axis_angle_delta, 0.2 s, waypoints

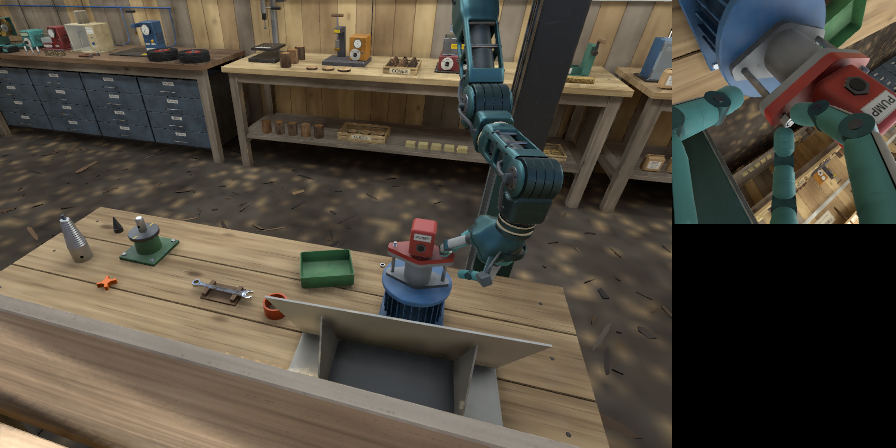R 16 426 205, 57 -40 -72, 59 -41 69, 35, tips 0 -46 152, 13 8 153, -13 8 153. Base. Camera 50 1076 692, 27 -78 -56, -95 -32 -1

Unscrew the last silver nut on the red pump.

position: 0.0 -0.8 -0.1; rotation: -0.01 0.00 1.00 35.7; gripper: 1.9; thumb: 0.0 0.0 0.0; index: -0.5 -0.3 -0.2; middle: 0.4 -0.2 -0.2
base: 0.0 0.0 0.0
